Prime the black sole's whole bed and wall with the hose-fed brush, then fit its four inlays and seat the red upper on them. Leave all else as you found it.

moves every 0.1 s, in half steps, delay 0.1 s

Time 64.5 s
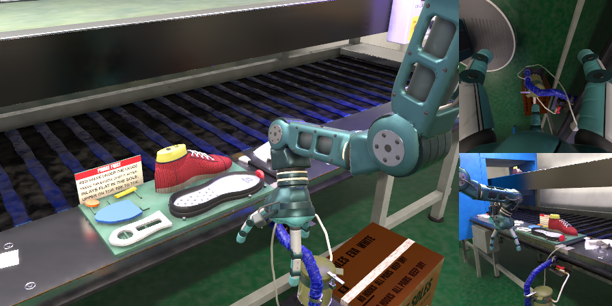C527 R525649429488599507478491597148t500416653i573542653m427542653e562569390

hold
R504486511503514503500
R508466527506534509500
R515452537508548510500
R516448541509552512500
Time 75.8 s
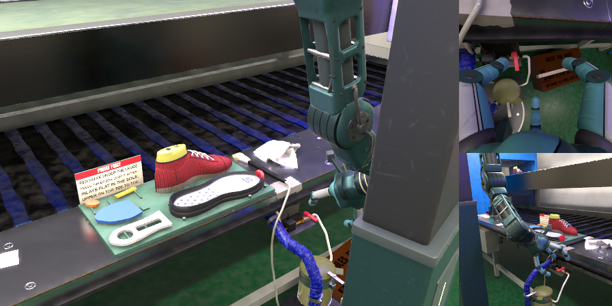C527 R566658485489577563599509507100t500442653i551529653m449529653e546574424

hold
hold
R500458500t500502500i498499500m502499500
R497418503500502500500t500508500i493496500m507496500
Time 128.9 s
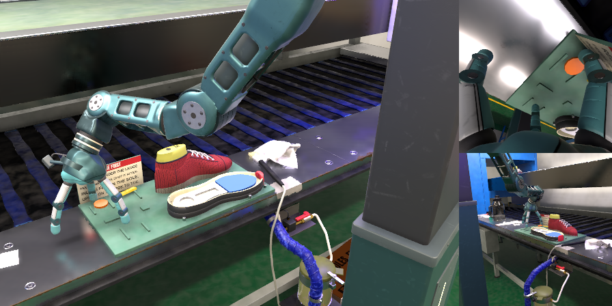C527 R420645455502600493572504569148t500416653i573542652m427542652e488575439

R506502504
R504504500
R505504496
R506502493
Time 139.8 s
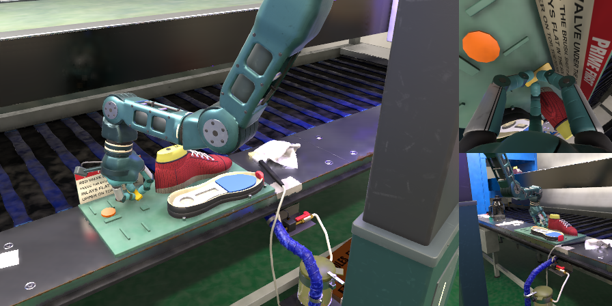C527 R439645480506588547533454582008t500490653i508505653m484509653e498581434

Rt500503498i497498498m504498498
Rt500506496i494496495m508495496
Rt500507495i493496494m509495495
R503498501t500508496m509495496
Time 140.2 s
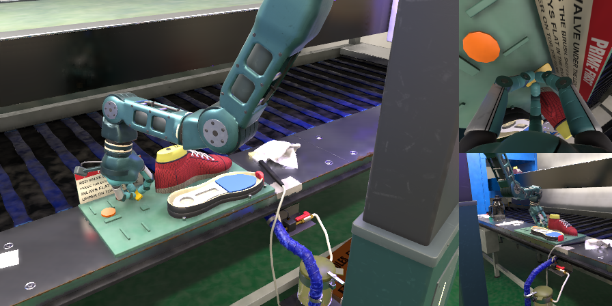C527 R439645480506588547533454582006t500490653i505503652m485509652e498581434

R501490497
R500468485i495497497m507496497
R506448472500504500500t500507497i498499499m503498499
R518454465500522506500i498499499m501499500
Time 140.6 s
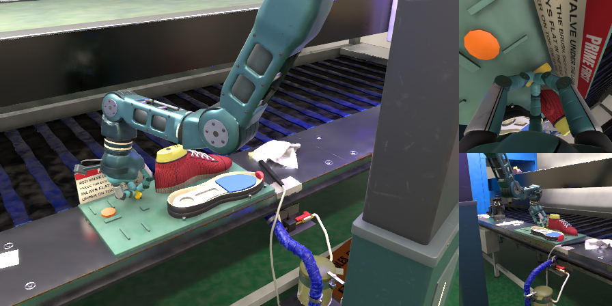C527 R439641478507588547533454582003t500489653i503502650m488507651e499582432

R531472464502540510500t500508496i497498498m502498499
R537484464503550512500t500509496i496498498m504497499
R540488465503552512500t500507497i498499500m501498500
R544492470501552513500t500506497i499500500m500498500
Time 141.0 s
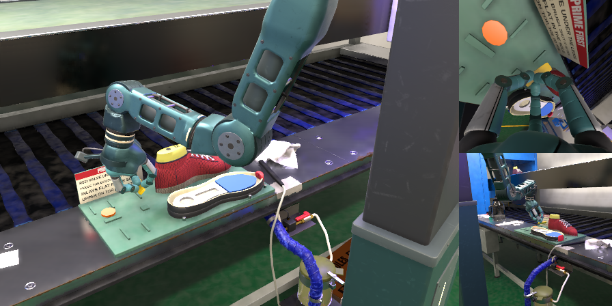C527 R446635471513588545558456569003t500489653i504502650m487508652e508586426

R544494476501552513500m501498499
R545496483503552512500m501497499
R544496491503552512500m502497499
R542498498503552514500m502496499
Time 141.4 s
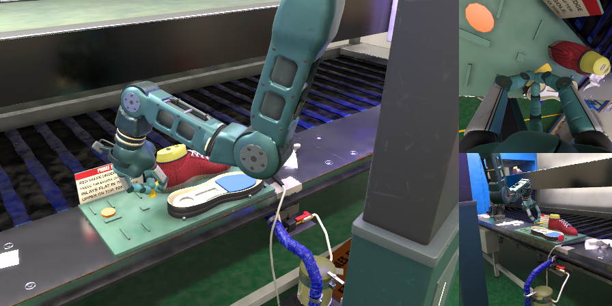C527 R455633466521589540583462541005t500489653i504502651m486508652e517589421

R543498505503552514500m502496499
R544500508503552512500m502496498
R544500513503552512500m502496498
R544500515503552512500m502496498
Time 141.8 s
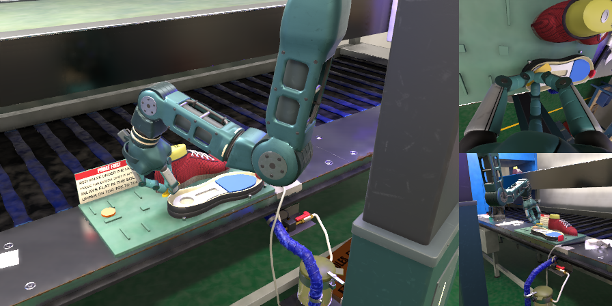C527 R464633467526591532595471506005t500489653i504502651m486508652e524590418

R544500515503552512500m502496499
R545500517503552512500m501496499
R548502518503550512500m501497499
R553510525502536510500m502496499
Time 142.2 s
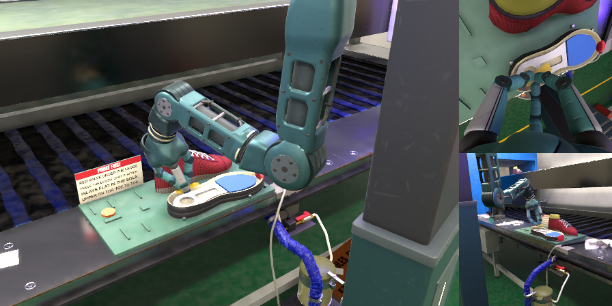C527 R473633469528593524594478474005t500489653i504502651m486508652e528590416

R553518531502520506500m502496499
R536514520501508502500m502496499
Rm502496499
Rm502496499
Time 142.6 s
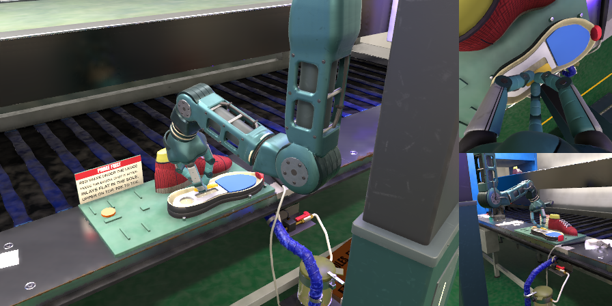C527 R483636474527594520589484457005t500489653i504502651m486508652e532590413

R498500501m502496499
R498502501504500499500m502496499
R500506500515500500500m502496499
R500514496529498502500t501506497m502496498
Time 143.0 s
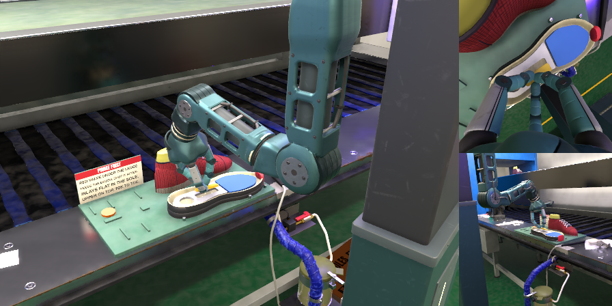C527 R482636475527594522589484456005t500489653i504502651m486508652e533590412

R500516496536496503500t501506497m502496498
R500516496536496503500t501506497m502496498
R499510498522496502500t501506497m502496499
R497504499509498501500t501506497m501496499
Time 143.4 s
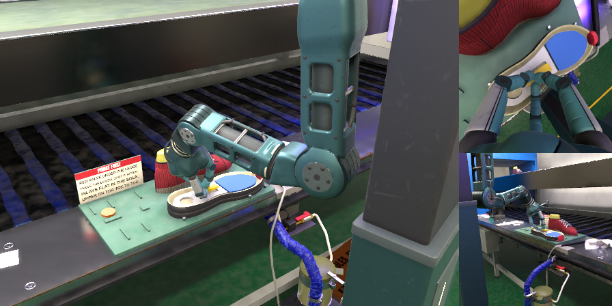C527 R483639474525586544590496456004t500489653i504502651m486508652e541589409

Rt501506497m501496499
R500500500t501506497m502496499
R502500499497500499500t501506497m502496499
R501500502489498498500t501506497m502496499
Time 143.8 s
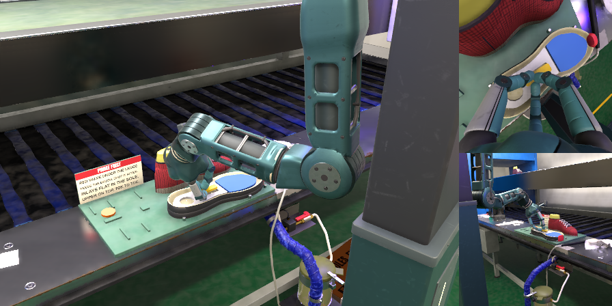C527 R482639475525586545590497457005t500489653i504502651m486508652e541589409

R498500507481498495500t501506497m502496499
R497500510476496492500t501506497m502496499
R497502508476496492500m502496499
R498502505483498496500t501506497m502496498
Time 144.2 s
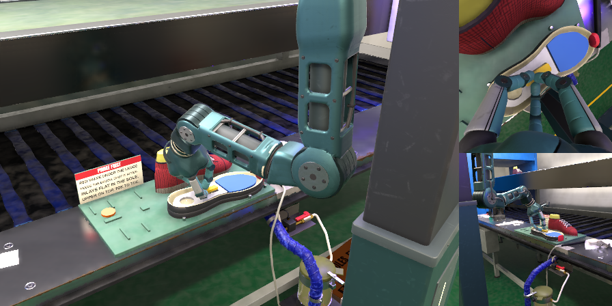C527 R482639475527590535590489459005t500489653i504502651m486508652e537590410

R500504500t501506497m502496498
R501504497499500498500m502496498
R501504497t501506497m502496499
Rt501506497m502496499
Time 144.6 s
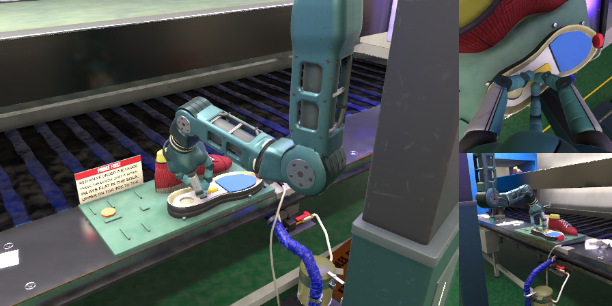C527 R482640475529591529590484461004t500489653i504502651m486508652e534590412

Rt501506497m502496499
Rt501506497m501496499
Rt501506497m501496499
Rt500504498m501497499
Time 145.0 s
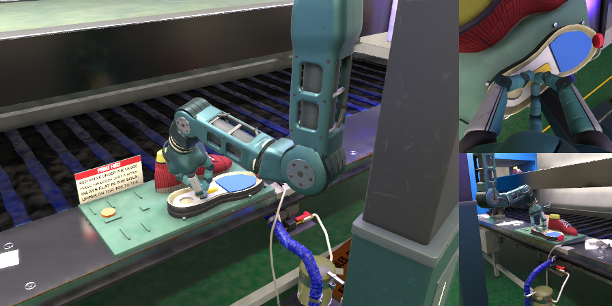C527 R482640475529591529590484461004t500489653i504502651m486508652e534590412

Rt500502500i499500500m500499500
Rt500499500i501500500m499500500
R500498500t500499500i501501500m499501500
R498492501t500498499i502501500m498501500
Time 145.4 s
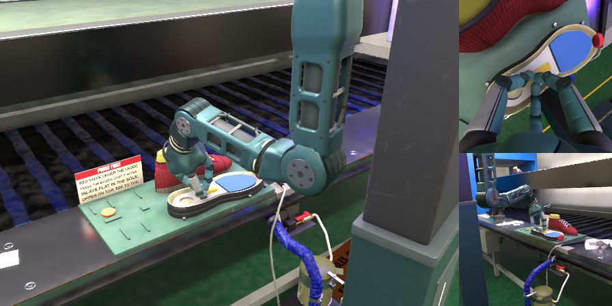C527 R482640475529591529590484461006t500488654i505503651m486508652e534590412

R494468500500496500500t500497499i503502500m497502500
R486448497499492503500t500492499i510506500m493504500
R473456491498478505500t500488500i514508501m489506501
R463478487497462508500t500491500i513507501m492505501
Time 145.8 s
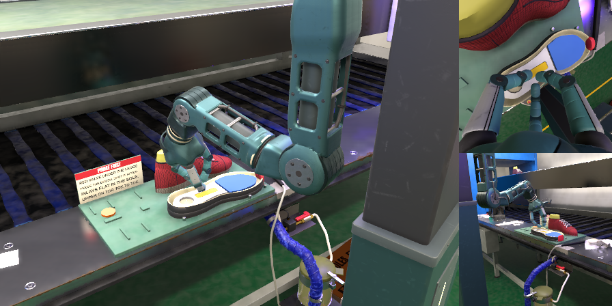C527 R480633475527592530592485465017t500483653i510506651m481511652e533590413

R454494486495454509500m496502500
R451500485495454509500m501500500
R449500486493456509500m503498500
R449500486494456511500m503498500
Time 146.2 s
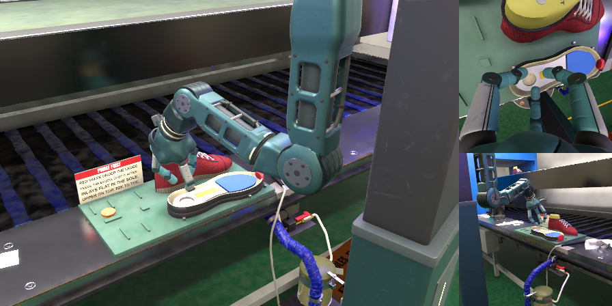C527 R470632472511594533599489496033t500476653i520512652m476514652e533590413

R449500486494454511500
R449502486495454510500
R449500486495454510500
R449500486495454509500
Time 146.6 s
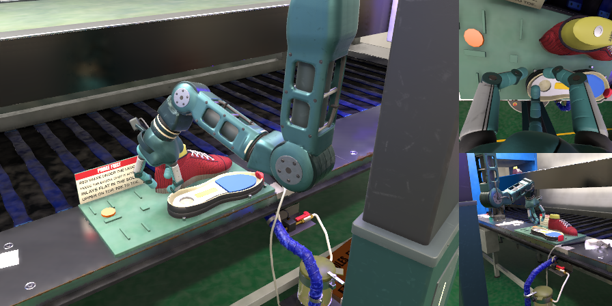C527 R459632469494595530596497529032t500476653i521512652m479512652e530590415

R449500486493454509500
R449502486493454509500
R449500486495454510500
R448500488495454510500
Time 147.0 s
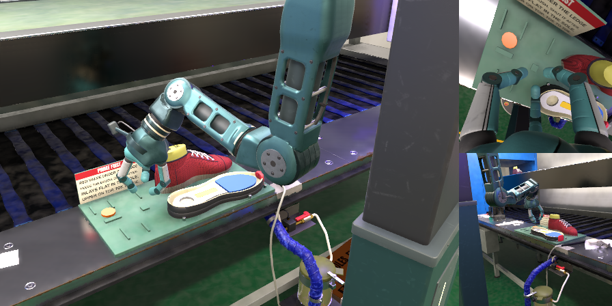C527 R447632465479595521581505559032t500476653i521512652m479512652e524590420

R448500488493454509500
R453500489495458509500
R469500493496474506500
R488500496
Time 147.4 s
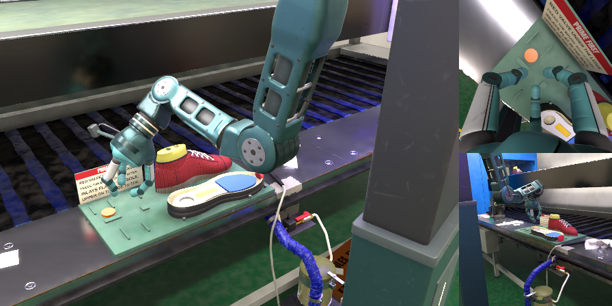C527 R437632463467594510558512580032t500476653i521512652m479512652e516588427

hold
R502498499500500500500
R498502501501498497500
R482516503498492484500
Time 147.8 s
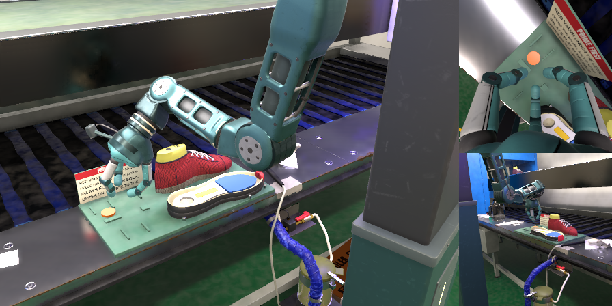C527 R436632462467594509557512581032t500476653i521512652m479512652e515587428

R465530503494484468500
R455536507493480460500
R457536506493480460500
R469536503495486470500
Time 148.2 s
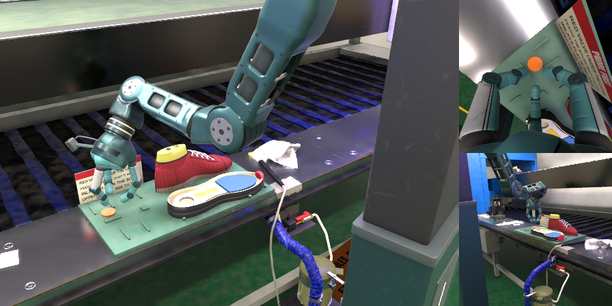C527 R430638463488599502549504587032t500476653i521512652m479512652e501582437

R485538500497492482500
R497534499499496492500
R501524497
R502512499
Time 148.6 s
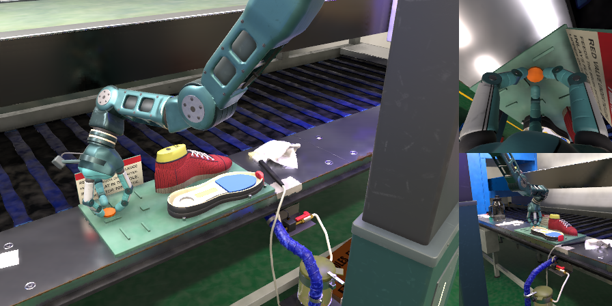C527 R427646463500600500544500590032t500476653i521512652m479512652e488573443

hold
hold
hold
Rt500506500i496498500m504497500
Rt500511500i491495500m509495500
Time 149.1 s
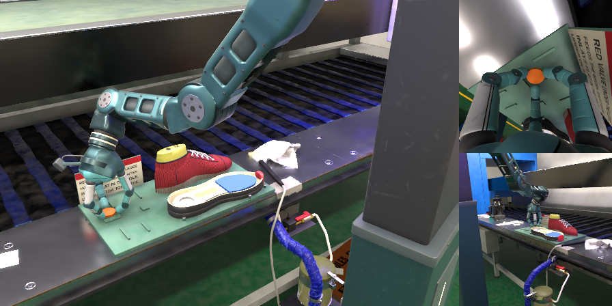C527 R427646463500600500544500590032t500476653i521512652m479512652e488573443

Rt500503499i497498499m502499499
R500502500t500504497i494496497m505497497
R500502500i494497495
R500496500t500509497i490494496m508495497
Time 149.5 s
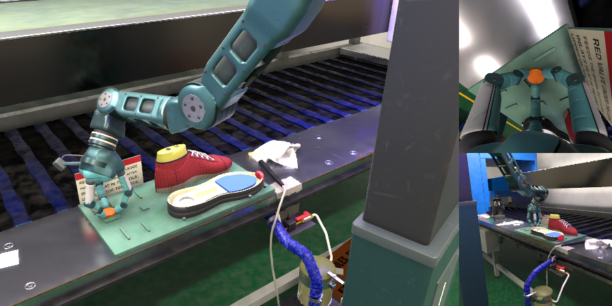C527 R427646463500600500544500590026t500478653i519511652m482510652e488573443

R500476500i492495497
R502448499t500505499
R509438501500508500500t500503499i496497499m504497499
R523454499500520500500i495497498m505497498
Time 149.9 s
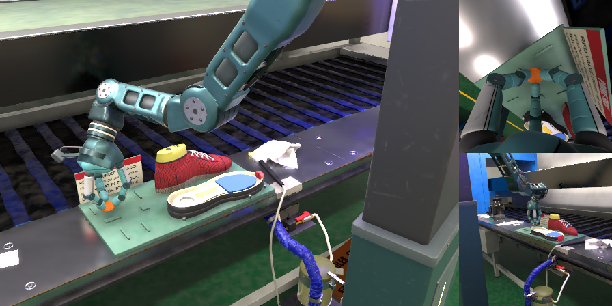C527 R428638463500600500546500589019t500483652i515509651m484509652e490575442

R538474498500532500500t500504498m506497497
R547488499500540500500t500505498i494496497m506496497
R551496499500544500500t500503499i496498498m504498498
R551498499500544500500
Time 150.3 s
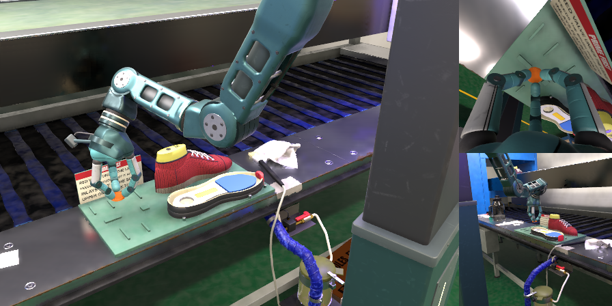C527 R437634463500600500568500574019t500483652i515509652m484509652e501582436

R551500499500544500500
R551500497499544498500
R551500499499544498500
R549498500500542500500
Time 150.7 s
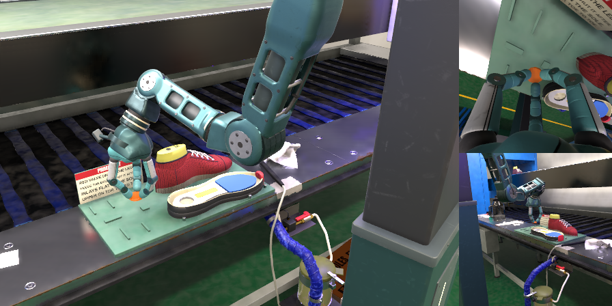C527 R446634463500600500586500552019t500483652i515509652m484509652e510586431

R551498499500542500500
R551498497500544500500
R551500497500544500500
R551500499500542500500
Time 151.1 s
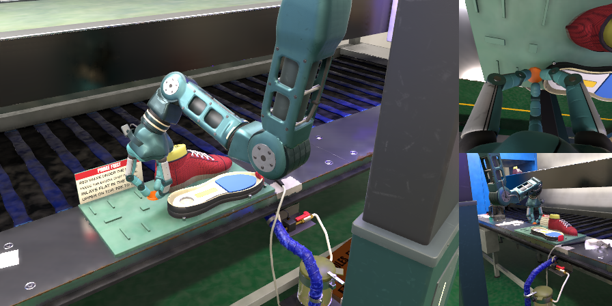C527 R458633462499600499598501519019t500483652i515509652m484509652e523589422

R551500499500542500500
R549500500502544499500
R552502507501538497500
R559506520499524498500
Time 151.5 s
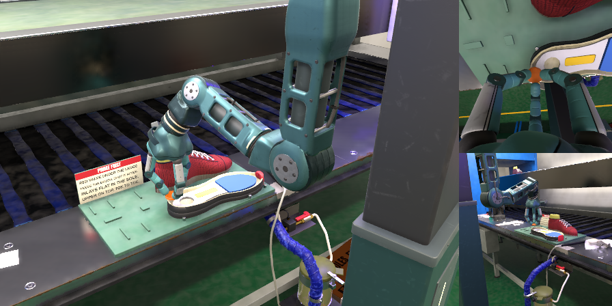C527 R469633463500600500599500489019t500483652i515509652m484509652e531590414

R550508523500512500500
hold
R506502504
hold
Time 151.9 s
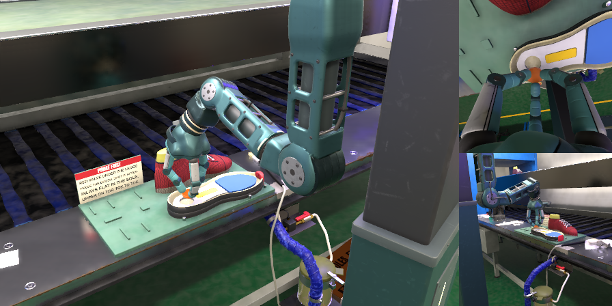C527 R475634466499600500599501483019t500483652i515509652m484509652e533590412

hold
R493516509
R486530518
R489528517500502500500
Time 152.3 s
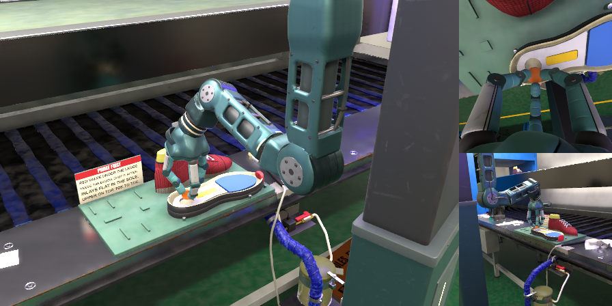C527 R474638467500600500599500483019t500483652i515509652m484509652e532590413

R496520506
R500514500
R499512498
hold
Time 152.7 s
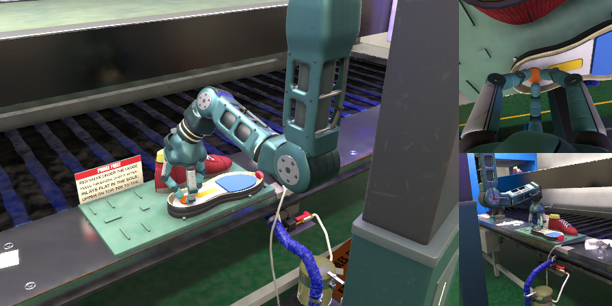C527 R474641468500600500598500483019t500483652i515509652m484509652e531590414

R500502500
hold
hold
Rt500499500i500500499m500500499
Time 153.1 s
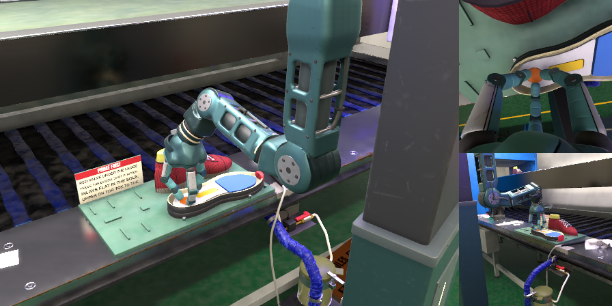C527 R473641468500600500598500483019t500483652i515509652m484509652e531590413

Rt500479503i517510503m483510503
R500498500t500462503i536521503m464521503
R501492504t500456502i538522502m459524501
R510472515t500459499i537521497m459524498
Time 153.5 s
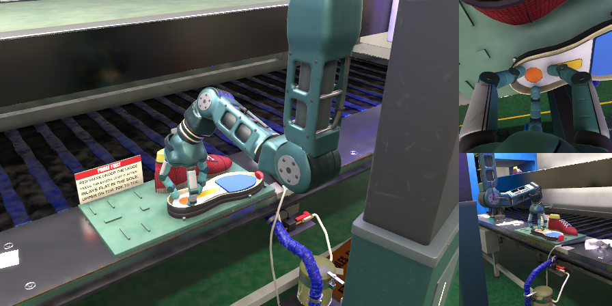C527 R474640469500600500598500483050t500470653i535520655m475514653e531590413

R519448533498500501500t500455497i520512496m455526495
R534446566497500503500t500469495i507504498m476514495
R555456590497500503500t500495499m498501499
R566462603497502503500t500506501i497498500m507496502
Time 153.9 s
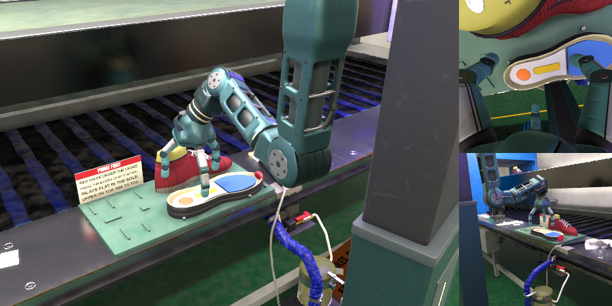C527 R479631478498600499598502483133t500424650i561535652m433539650e529590418

R569462604498502505500t500509502m508495502
R568462602496502506500
R561464596495502504500
R535472574491514506500
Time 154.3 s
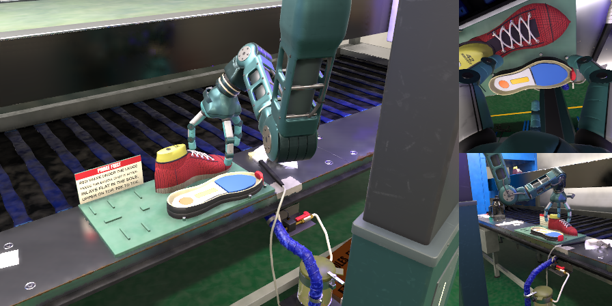C527 R494623499493600496598506481119t500432652i558534652m441534652e526588434

R507480545488528509500
R480490508485538512500m501500501
R459498484484544513500
R450504470482546514500
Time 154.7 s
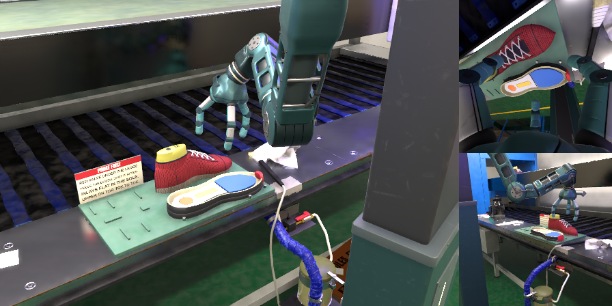C527 R492620506483598488590510457118t500433652i558534652m441534652e527585443

R446504467482546514500
R446504467480546514500
R450504472481544512500
R469502482488528509500
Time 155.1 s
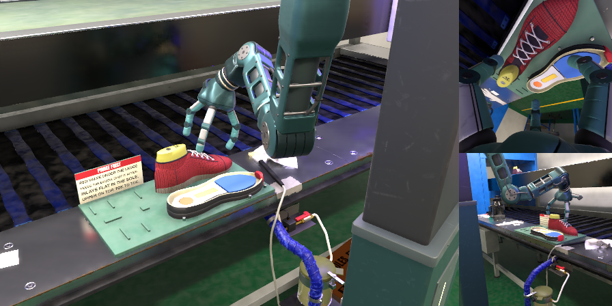C527 R482621500471594482572510432118t500433652i558534652m442534653e526587437

hold
R499500498500502500500
R500500500
R500500500500500500500
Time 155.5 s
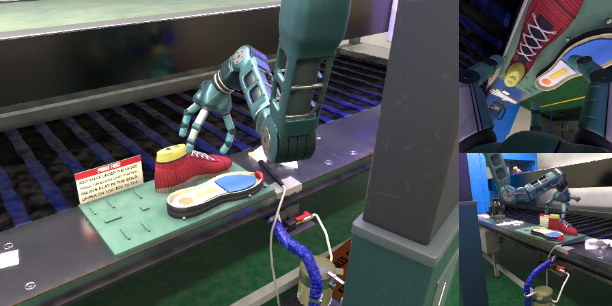C527 R479621498467593482566509425118t500433652i558534652m442534653e526588434

R498506501499500498500t500502500i496498501m502499500
R486536503492498490500t500508500i491495501m507496500
R472568506486496480500t500511500i489493500m510494500
R469578508482494475500t500510500i490494500m510494500
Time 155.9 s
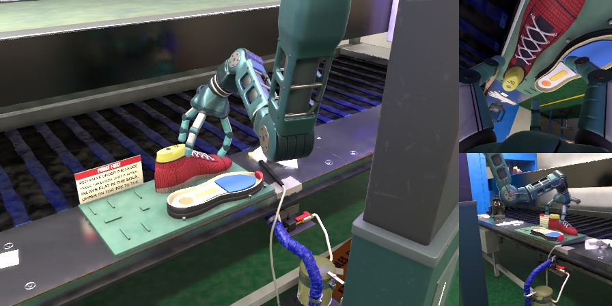C527 R477628499474594477567500426103t500440652i551529653m447530653e523587437

R471570507485494478500t500506500i490494500m510494500
R483546505492498486500t500504500i489494500m510494500
R492524501t500505500i490494500m510494500
R496512500t500507500i490494500m510494500
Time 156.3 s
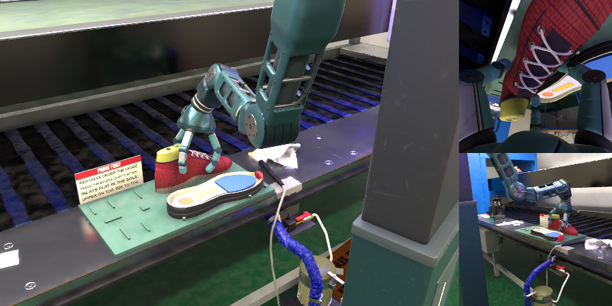C527 R473638499485594469568487428083t500446652i541523653m458524653e519584443

R496510500t500509500i490494500m511494500
R496512500t500499500i490494500m511494500
R496514500t500504500i495497499m504498499
Rt500513498i485491495m512493495
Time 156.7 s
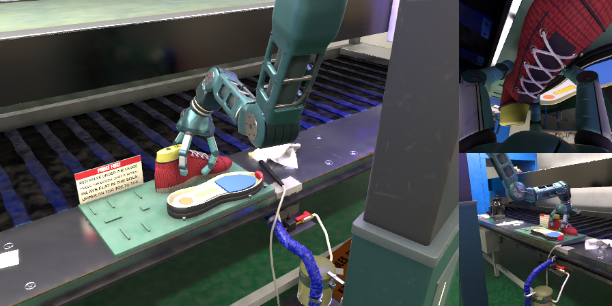C527 R473640499485594470568488427066t500449653i532519653m469518653e519584443

R496508501t500523495i477487489m521488490
R497506503t500525494i474485488m524486489
Rt500527494i474485488m525486489
Ri478487490
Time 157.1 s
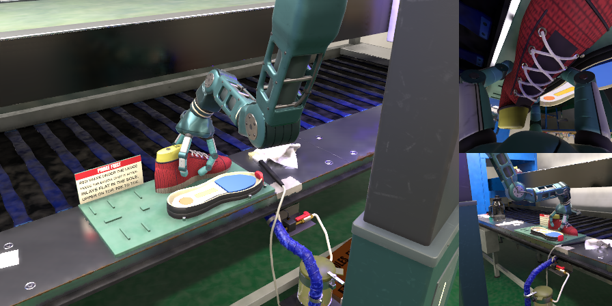C527 R472641499484594470568488427057t500450652i524514650m471517651e519584443

Ri481489491
hold
R498494501e499490503
R498476501e499474503
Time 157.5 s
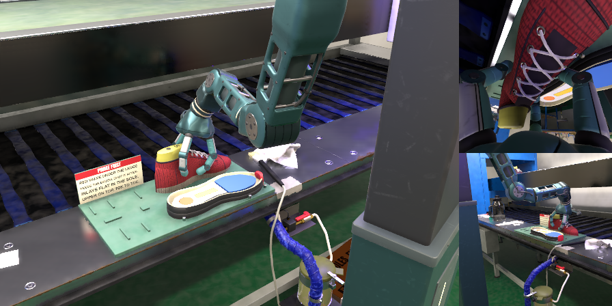C527 R472641499484594470568488428056t500450652i523513649m472516651e519584443

R496458501e499460503
R499446503i485491493m519489491e499454503
R503450501e501454502
R503458501501500502500e501464502
